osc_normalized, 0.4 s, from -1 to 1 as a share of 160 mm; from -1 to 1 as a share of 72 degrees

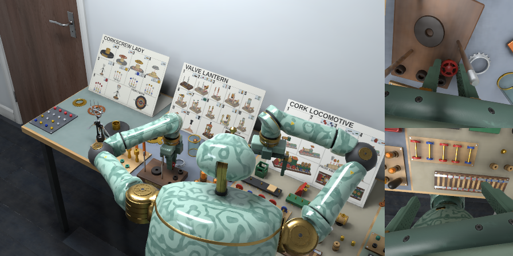R 398 -105 245, 0 0 -100, 0 -100 0, 110. L 533 274 53, 0 0 -100, 99 -15 0, 28. Base. Camera -797 -149 1299, 77 20 -60, 26 -96 2

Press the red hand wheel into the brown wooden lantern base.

[0.000, 0.000, 0.000, 0.000, 0.000, 0.000, -1.00, -0.003, 0.001, -0.062, 0.000, 0.000, 0.000, 1.00, 0.000, 0.000, 0.000]
